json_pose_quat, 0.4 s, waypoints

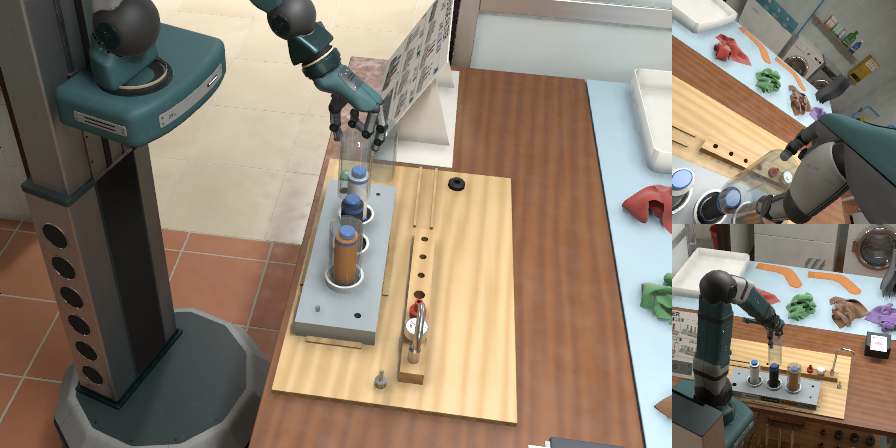R 492 25 300, 0 0 -100, 100 3 0, 33, tips 15 14 124, 16 81 126, 6 45 62. Base. Camera 923 -1009 1096, -31 68 -66, 90 43 3
{"arm": {"position": [0.492, 0.025, 0.300], "rotation": [0.000, 0.698, 0.716, -0.002], "gripper": 0.033, "thumb": [0.015, 0.014, 0.124], "index": [0.016, 0.081, 0.126], "middle": [0.006, 0.045, 0.062]}, "base": [0.000, 0.000, 0.000]}

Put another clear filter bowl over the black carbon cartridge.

{"arm": {"position": [0.490, 0.026, 0.231], "rotation": [0.000, 0.697, 0.717, -0.001], "gripper": 0.018, "thumb": [0.016, 0.031, 0.122], "index": [0.017, 0.065, 0.124]}}
